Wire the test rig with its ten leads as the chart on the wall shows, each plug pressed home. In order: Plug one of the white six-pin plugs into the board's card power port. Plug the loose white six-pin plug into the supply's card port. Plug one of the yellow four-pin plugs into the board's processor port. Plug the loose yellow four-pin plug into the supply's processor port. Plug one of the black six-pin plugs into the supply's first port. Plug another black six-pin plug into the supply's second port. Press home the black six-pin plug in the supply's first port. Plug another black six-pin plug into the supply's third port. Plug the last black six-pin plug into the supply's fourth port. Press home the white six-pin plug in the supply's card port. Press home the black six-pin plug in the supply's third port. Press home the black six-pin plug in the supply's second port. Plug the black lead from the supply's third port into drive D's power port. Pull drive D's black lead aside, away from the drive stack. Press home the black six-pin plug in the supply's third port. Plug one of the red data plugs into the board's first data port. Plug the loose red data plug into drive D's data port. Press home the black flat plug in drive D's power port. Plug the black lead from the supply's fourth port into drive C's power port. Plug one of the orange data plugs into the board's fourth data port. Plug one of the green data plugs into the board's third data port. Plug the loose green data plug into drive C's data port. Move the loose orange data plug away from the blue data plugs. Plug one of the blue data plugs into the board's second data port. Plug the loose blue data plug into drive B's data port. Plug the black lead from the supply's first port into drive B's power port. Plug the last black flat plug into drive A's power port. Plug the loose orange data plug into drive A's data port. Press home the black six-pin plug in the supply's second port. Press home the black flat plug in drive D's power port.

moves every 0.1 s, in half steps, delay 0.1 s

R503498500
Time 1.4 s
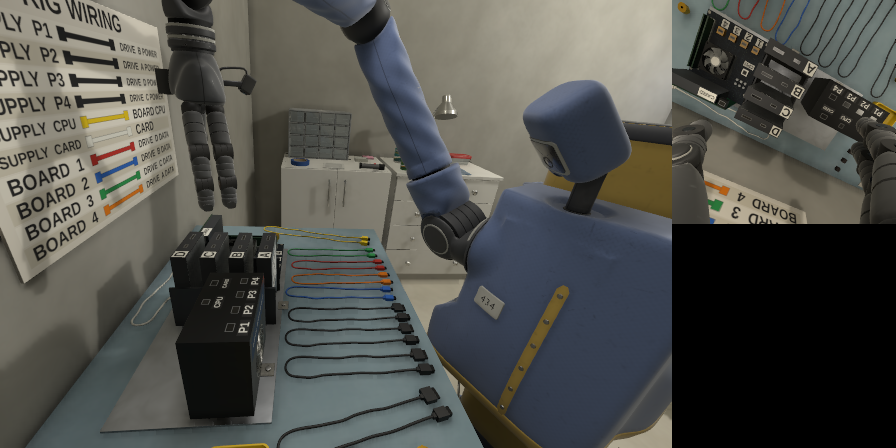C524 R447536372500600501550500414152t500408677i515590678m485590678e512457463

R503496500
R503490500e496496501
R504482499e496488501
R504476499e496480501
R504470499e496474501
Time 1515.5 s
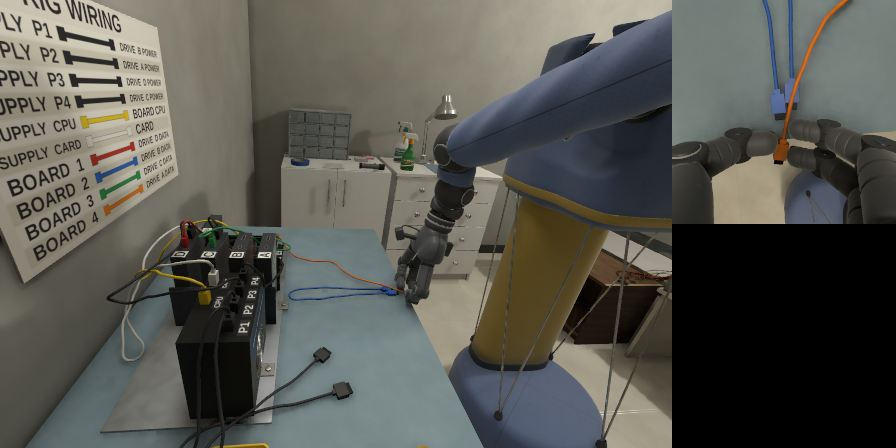C524 R547607401477597496504505600008t500483658i515513660m485513661e597468316

Rt500500499i500499500m500498499
Rt500503499i500498498m500495498
Rt500505498i500497497m500494497
Rt500506498m500494497
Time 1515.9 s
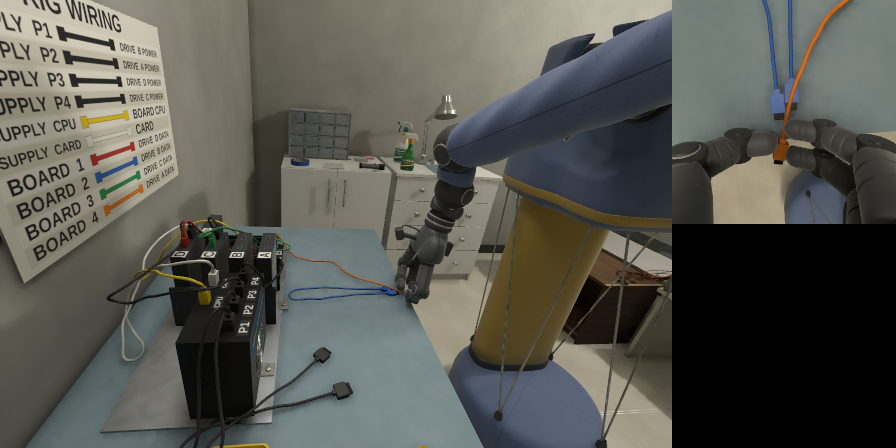C524 R547607401478597496504505600006t500483658i515509660m485513661e597468316

hold
hold
R501494504
R501488504
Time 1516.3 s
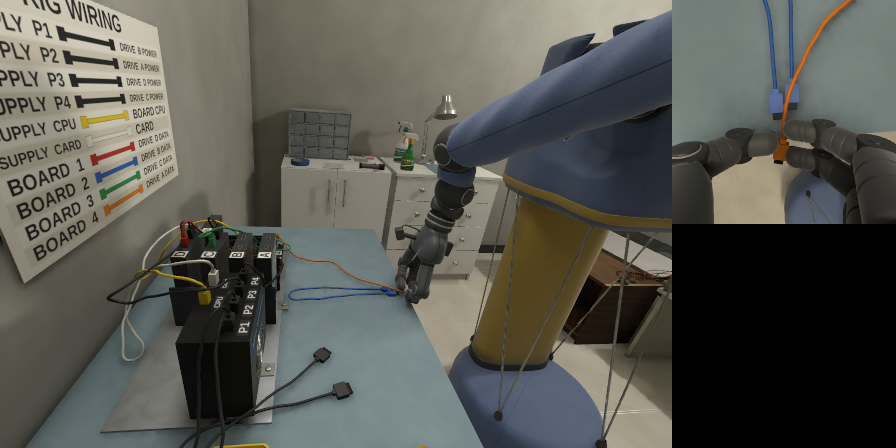C524 R547607401477597496504505600005t500483658i515509659m485512660e597468316

R503480506i500497499m500494498
R503474509
R501470516
R500468520
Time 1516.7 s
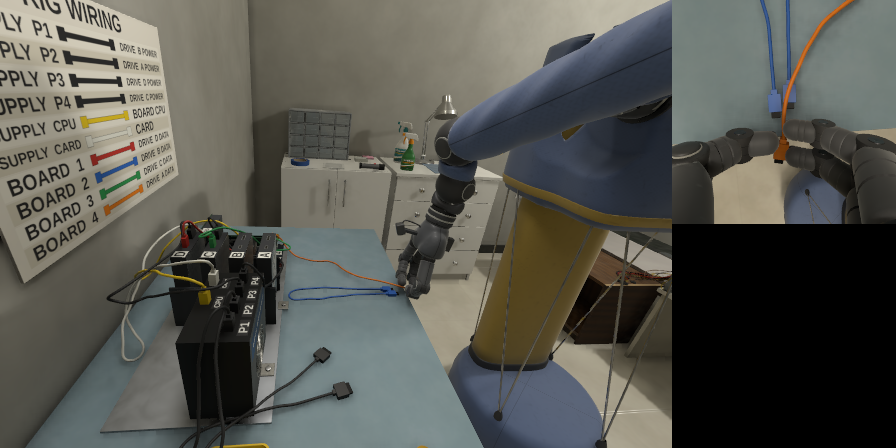C524 R547603402477597496504505600004t500483658i515508659m485512661e596465316

R500478514
hold
hold
hold
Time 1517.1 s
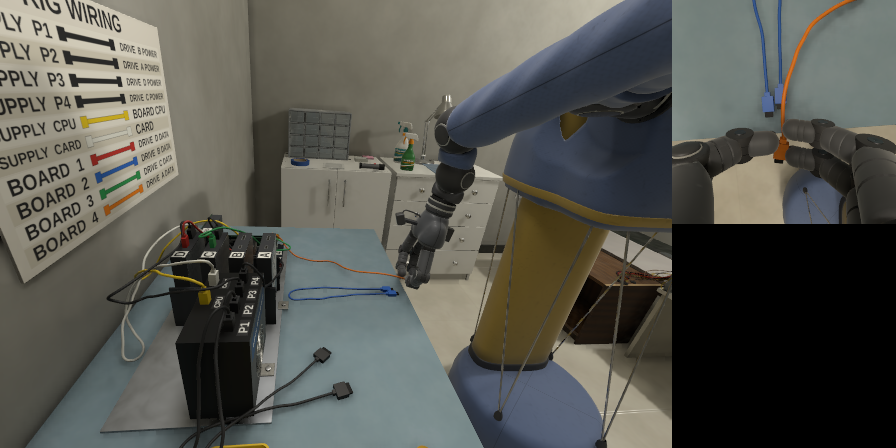C524 R546599404477597496504505600004t500483658i515508659m485512661e594461318

R501496535501496499500
R502494571501492499500e409500547
R500494586500492497500e388498562
R499496585500492497500e393504565
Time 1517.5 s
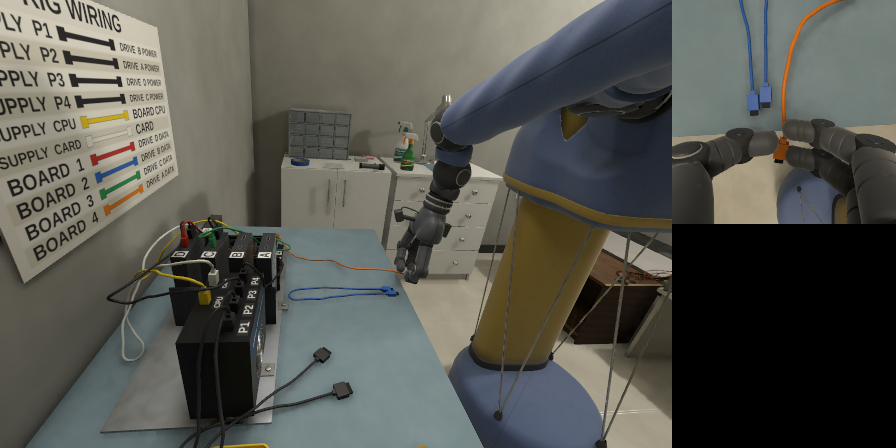C524 R547599411478598496502504600004t500483658i515508659m485512661e584461323

R502494582503490497500e404508565
R502494582503490497500
R503500578501492499500
R503506575501492499500
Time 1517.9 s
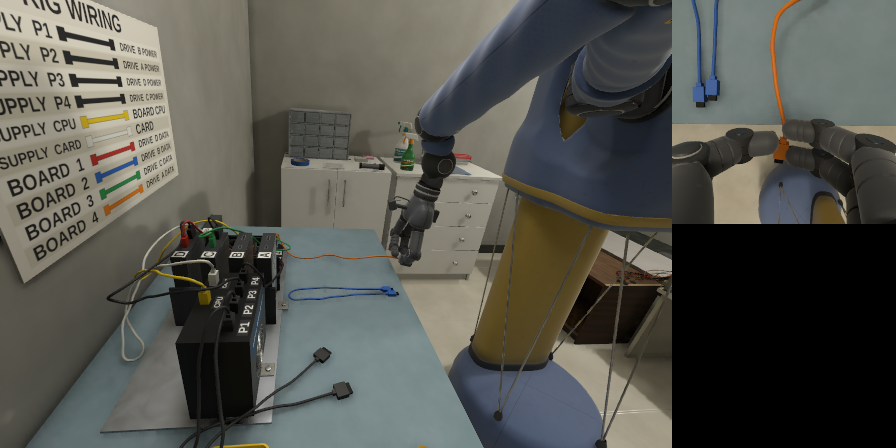C524 R546598429481598496495503600004t500483658i515507659m485512661e562461338

R505512568503492497500
R505514562503492497500
R506516555503492500500
R508518551503492500500
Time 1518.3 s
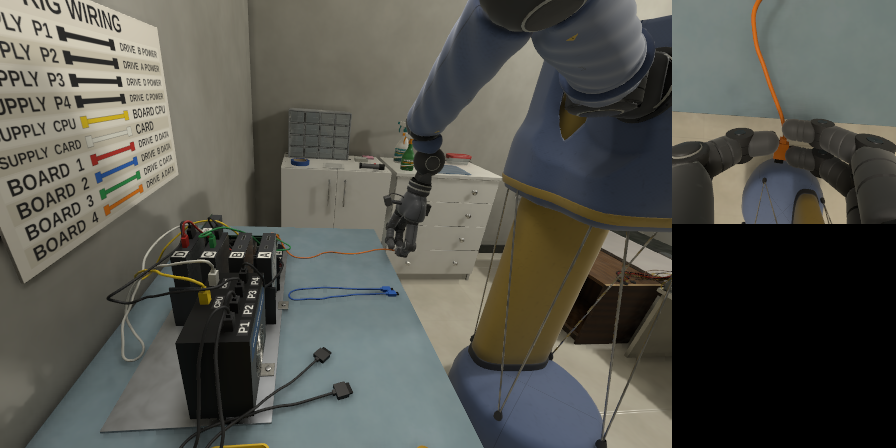C524 R547601443483598497489501599004t500483658i515507659m485512661e546465353

R511518537
R513516519
R510508507
hold
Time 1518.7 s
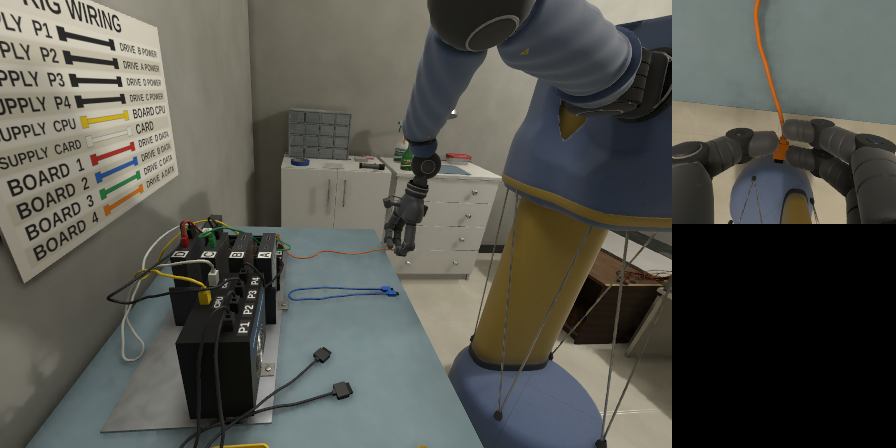C524 R549605451483598497485500599004t500483658i515507659m485512661e538469362

R501498501
hold
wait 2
Ri500499499m500495497
Rt500500499i500506501m500501499
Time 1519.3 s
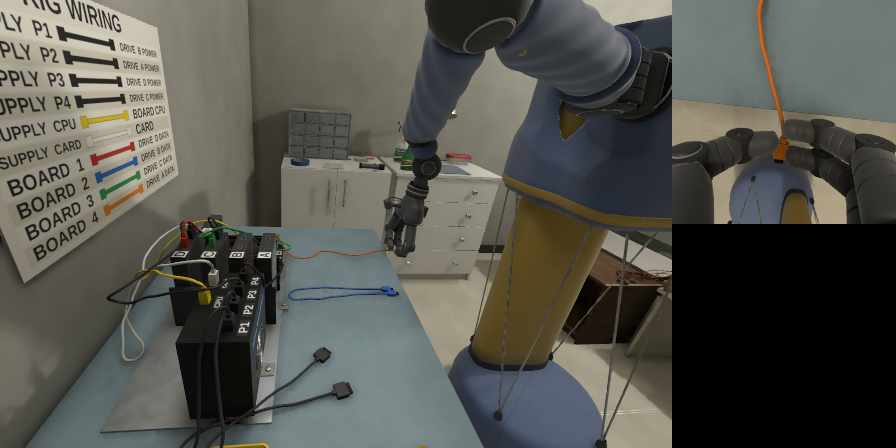C524 R549606451483598497485500599004t500483658i515507659m485512661e538469362

Rt500494500i500513501m500508499
Rt500492500i500514501m500510500
hold
Rm500504500
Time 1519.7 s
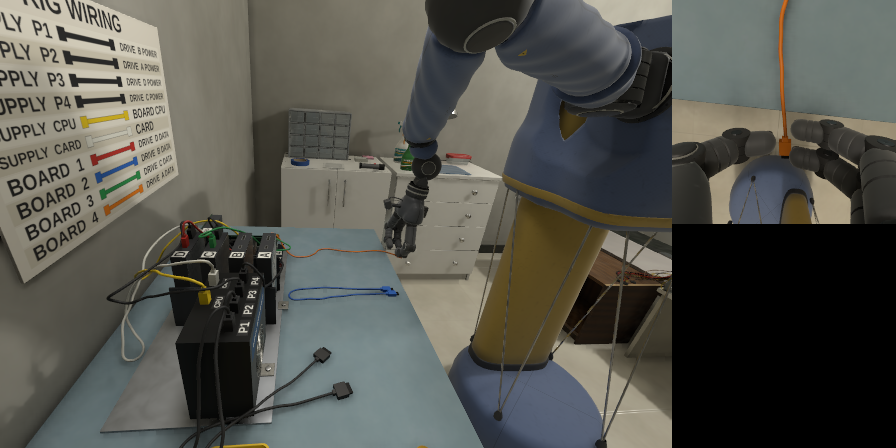C524 R549606451483598497485500599017t500479658i515518660m485518660e538469362

hold
hold
hold
hold
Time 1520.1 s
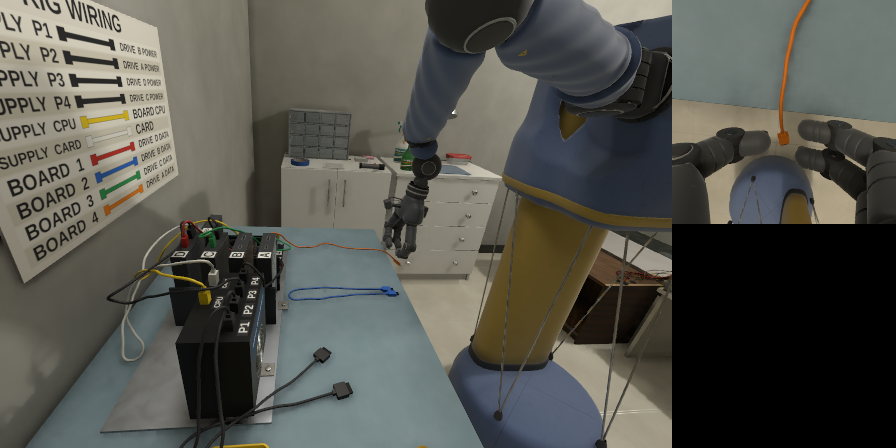C524 R549606451483598497485500599025t500475658i515523660m485522660e538469362

hold
hold
hold
hold
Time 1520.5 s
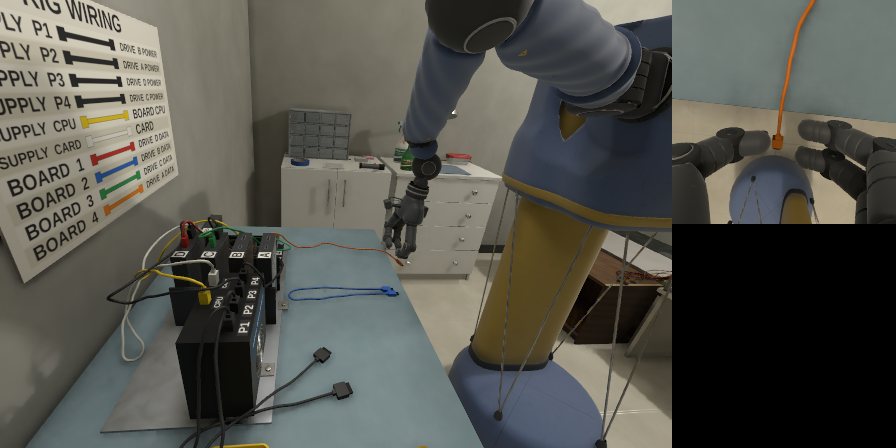C524 R549606451483598497485500599025t500475658i515523660m485522660e538469362

hold
hold
R499490465500498497500t500499500i500501500m500502500
R498482426500498494500
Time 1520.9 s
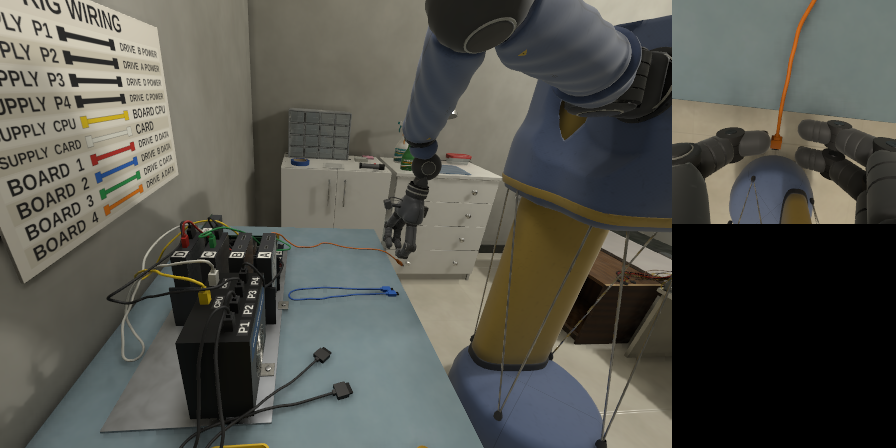C524 R549606451483598497485500599025t500475658i515523660m485522660e538469362

R498478407502498493500i500501500
R497480408502498493500
R495480412502498493500
R495480412500498494500
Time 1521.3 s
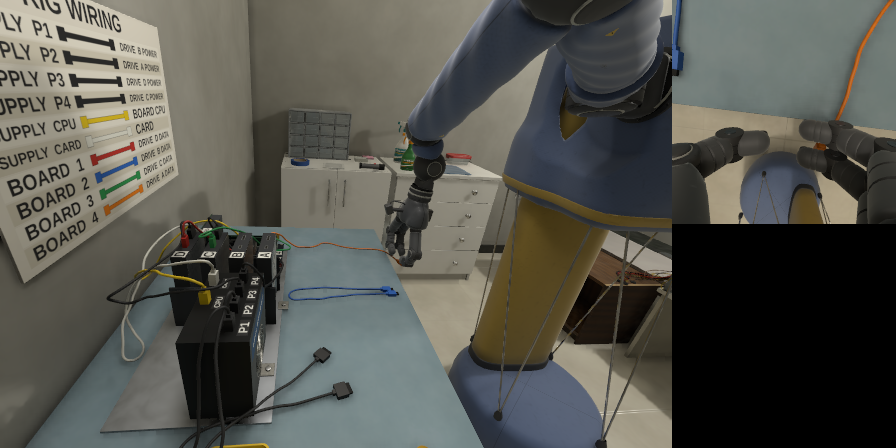C524 R548602433488599498484500599027t500475658i515524660m485524660e557463342

R497480411500498494500
R497480411502496493500
R497478411502496493500
R498480418500498494500
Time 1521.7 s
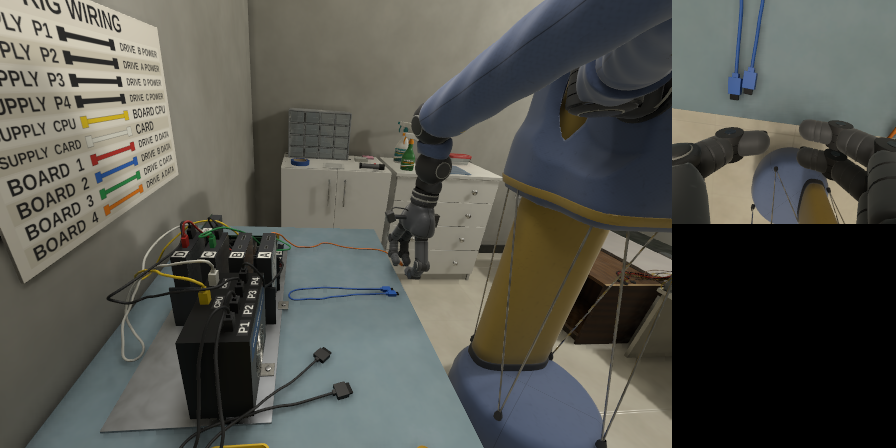C524 R547599414492600498482500598027t500475658i515524660m485524660e580457326

R498488449
R499494484
hold
hold
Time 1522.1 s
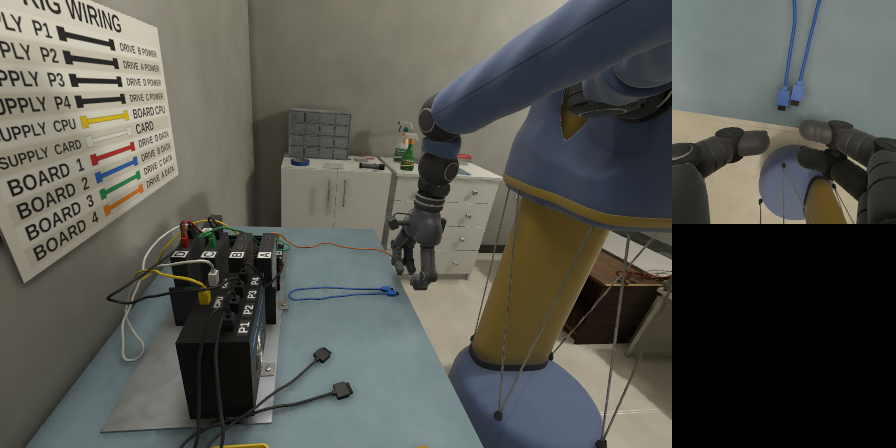C524 R547596402495600499481500598027t500474658i515524660m485524660e592453321

R508528500500504500500t500501500i500499500
R513554496500508500500m500499500
R499546496500506500500
R482522498
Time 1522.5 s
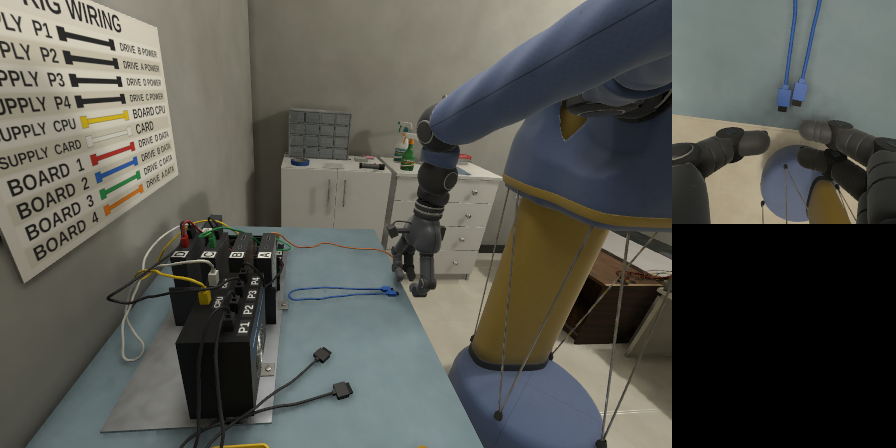C524 R548603401495600499484500599026t500475658i515523660m485524660e591458320

R470506498
R465498498
R463496497
R465496495
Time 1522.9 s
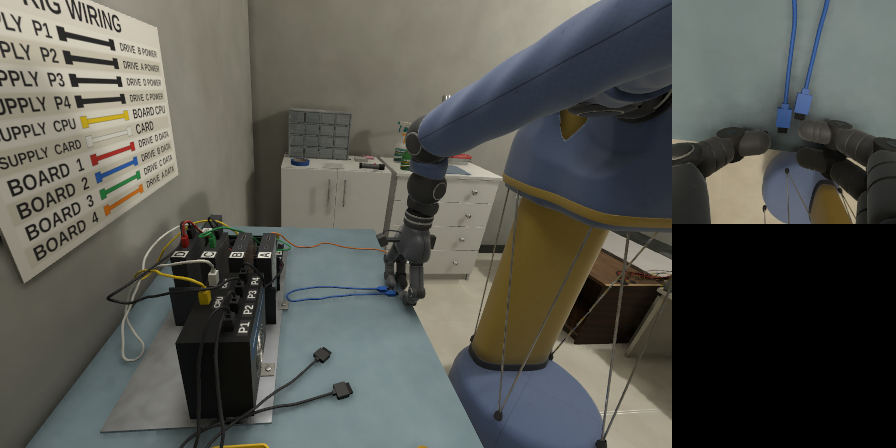C524 R541606400495600499485500599025t500475658i515523660m485523660e588461321

R472500497
R482502498
R493502501
R499500501
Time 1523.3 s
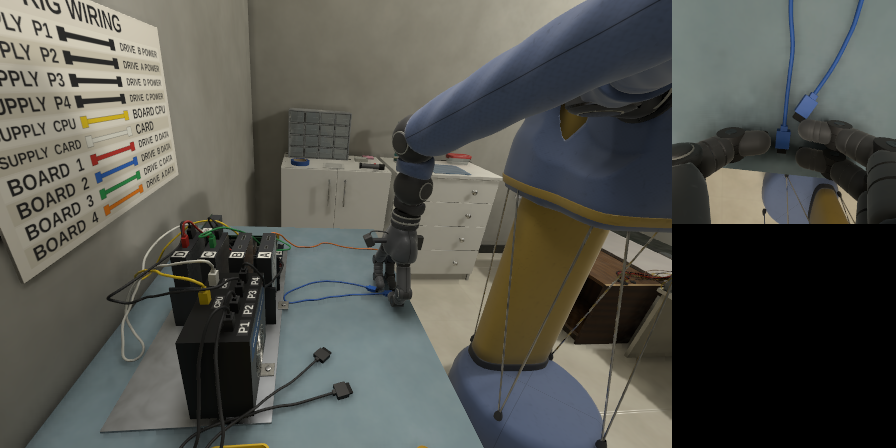C524 R535606399496600499485500599025t500475658i515523660m485523659e586462322

hold
hold
R500496503m500501502
R496494501e494496503
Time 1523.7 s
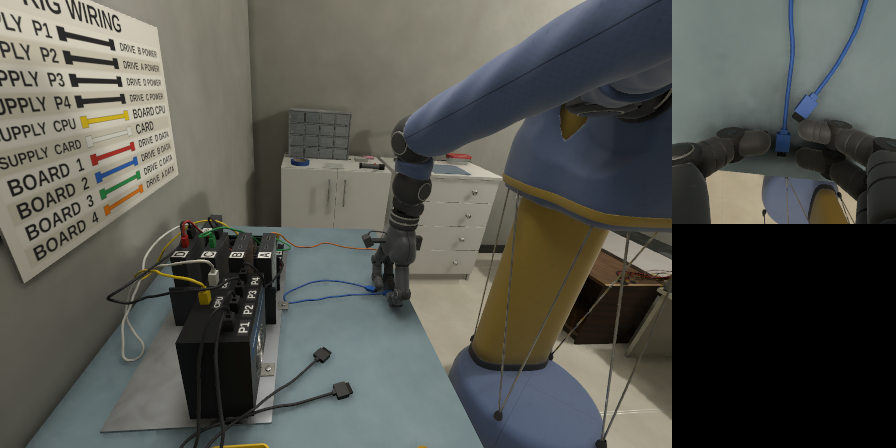C524 R535606399495600499485500599025t500475658i515523660m485522659e586462322

R493494501
R493498501m500501501
R496500501
R499502501m500501500
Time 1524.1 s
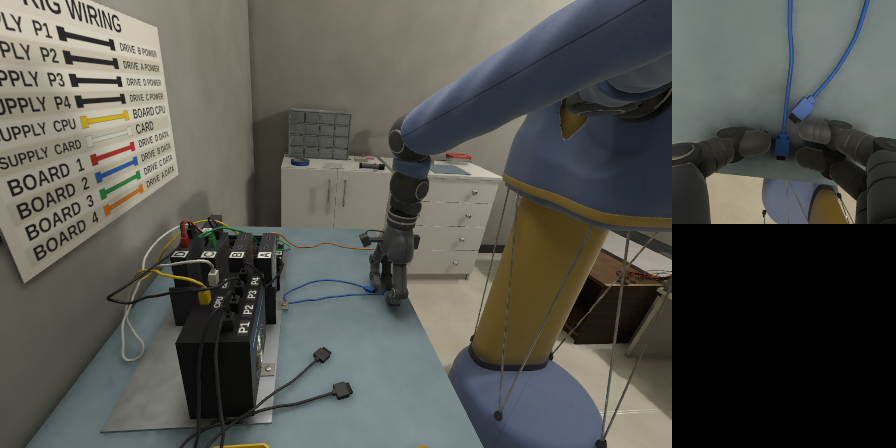C524 R533606399495600499485500599025t500475658i515523660m485523660e585461322

hold
hold
hold
R500496500
Rm500502502
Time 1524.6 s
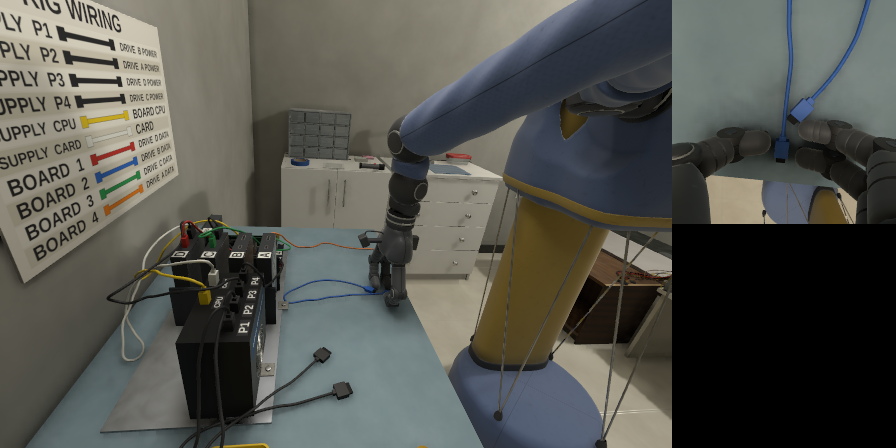C524 R533606399495600499485500599025t500475658i515523660m485523659e585461322

R499496501
hold
R500500503
R500502503
